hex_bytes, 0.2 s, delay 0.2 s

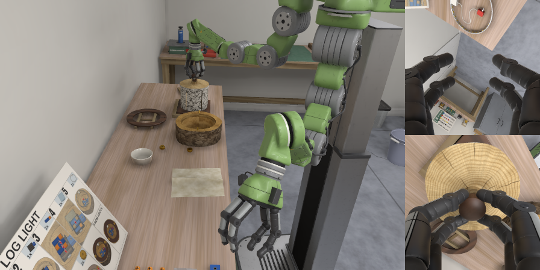R -26 578 1717, 0 100 0, 75 0 -66, 9, tips 20 -12 144, 18 13 144, -18 12 144, -18 -12 144. L 101 526 493, -32 81 -50, 85 47 22, 51, tips 18 33 147, 18 -33 147, -18 -33 147, -18 33 147. Base. Camera 779, 1 48 88, 100 -3 0

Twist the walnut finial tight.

8027F98027FD7FFCF9FFF8008008008008008008008008008008008008028017FB800800800986800800800800800800800800800800800800800800800
